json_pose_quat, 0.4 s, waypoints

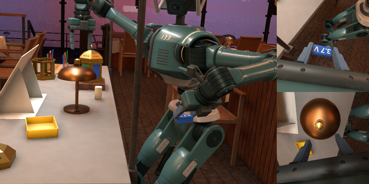R 428 -146 300, 1 -1 -100, -100 -8 -1, 64. L 232 455 172, 2 -75 -66, -100 -3 1, 51. Base. Camera 758 1330 485, -37 -90 -24, -93 37 6
{"right": {"position": [0.428, -0.146, 0.300], "rotation": [0.001, 0.734, -0.679, 0.005], "gripper": 0.064}, "left": {"position": [0.232, 0.455, 0.172], "rotation": [0.288, 0.656, -0.635, 0.291], "gripper": 0.051}, "base": [0.000, 0.000, 0.000]}

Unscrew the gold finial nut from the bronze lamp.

{"right": {"position": [0.427, -0.145, 0.301]}, "left": {"position": [0.231, 0.455, 0.173], "gripper": 0.041}, "base": [0.007, -0.038, 0.038]}
